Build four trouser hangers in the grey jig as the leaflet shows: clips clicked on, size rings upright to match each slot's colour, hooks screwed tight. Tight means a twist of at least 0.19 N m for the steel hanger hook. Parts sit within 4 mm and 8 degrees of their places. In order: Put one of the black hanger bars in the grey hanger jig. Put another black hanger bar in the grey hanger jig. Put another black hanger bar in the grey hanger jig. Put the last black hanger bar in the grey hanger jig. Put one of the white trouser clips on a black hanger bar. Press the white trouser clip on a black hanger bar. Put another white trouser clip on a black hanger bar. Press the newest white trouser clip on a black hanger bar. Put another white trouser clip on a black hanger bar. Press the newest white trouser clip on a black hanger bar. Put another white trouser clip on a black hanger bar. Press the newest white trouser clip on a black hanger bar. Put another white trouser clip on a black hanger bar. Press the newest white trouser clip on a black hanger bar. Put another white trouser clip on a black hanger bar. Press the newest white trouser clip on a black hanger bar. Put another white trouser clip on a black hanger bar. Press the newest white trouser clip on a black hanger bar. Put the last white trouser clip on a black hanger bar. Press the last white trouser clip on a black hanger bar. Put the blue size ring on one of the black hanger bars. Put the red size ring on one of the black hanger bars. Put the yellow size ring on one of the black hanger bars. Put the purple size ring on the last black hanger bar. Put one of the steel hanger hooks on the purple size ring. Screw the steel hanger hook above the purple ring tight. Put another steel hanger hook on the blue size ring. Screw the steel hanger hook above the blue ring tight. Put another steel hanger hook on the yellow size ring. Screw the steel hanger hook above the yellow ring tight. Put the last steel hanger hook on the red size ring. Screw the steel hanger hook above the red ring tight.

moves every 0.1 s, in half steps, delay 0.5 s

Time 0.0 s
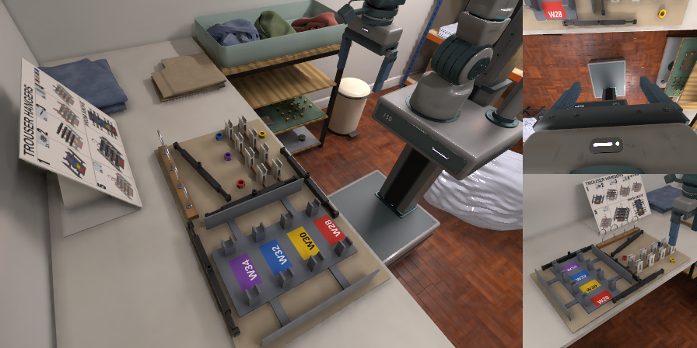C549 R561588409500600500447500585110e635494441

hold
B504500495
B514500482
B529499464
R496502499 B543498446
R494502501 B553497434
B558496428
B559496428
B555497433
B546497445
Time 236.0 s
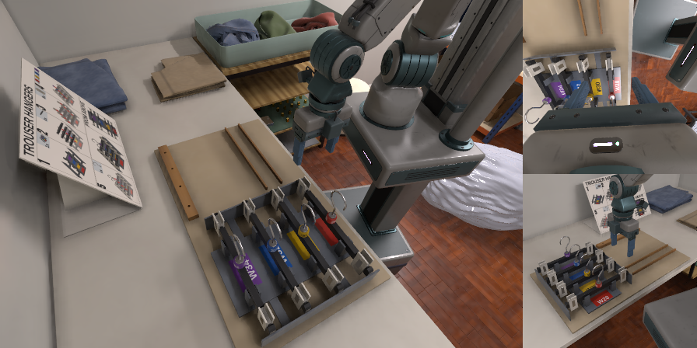C549 R534614367500600499588500548080e593500401

hold
hold
hold
hold
hold
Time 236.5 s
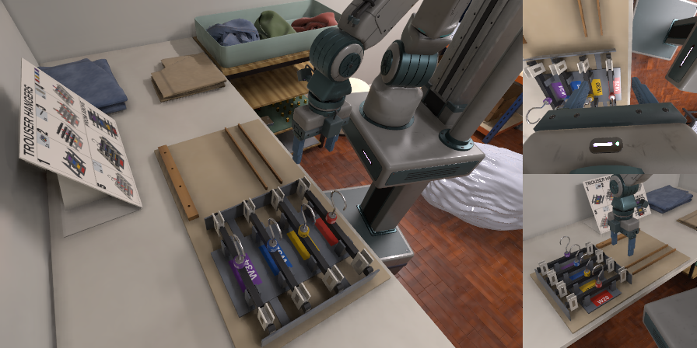C549 R533613367500600500588500548080e593500401

hold
hold
hold
hold
hold
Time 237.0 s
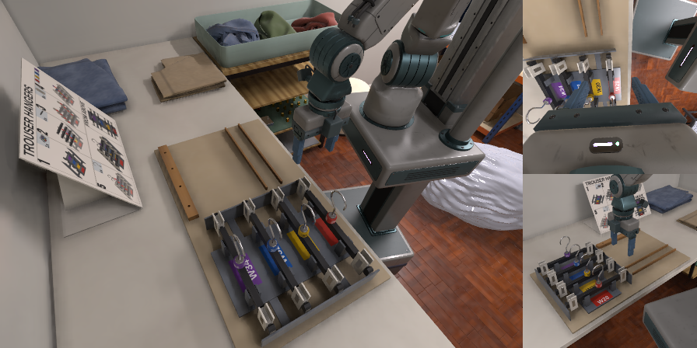C549 R533613367500600500588500548080e593500401

done
